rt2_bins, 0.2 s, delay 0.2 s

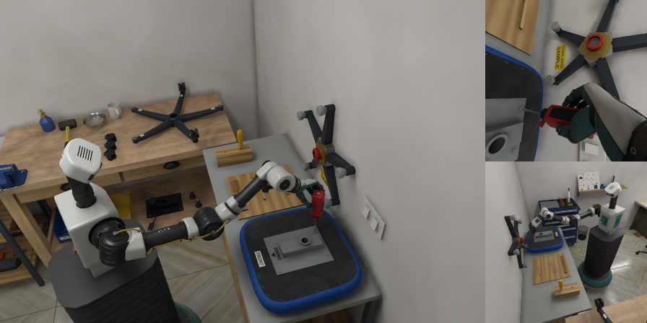R 743 -366 236, 26 -53 -81, 87 49 -5, 36, tips 14 20 124, 20 71 125, 4 71 125, -13 71 122, -28 70 109. Base. Camera -18 -1116 1337, 40 66 -64, 82 -56 -7

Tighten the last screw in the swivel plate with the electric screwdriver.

0 128 128 127 128 128 128 199 128 128 128 128 128 128 128 128 128 128 128 128 128 128 128 128 128 128
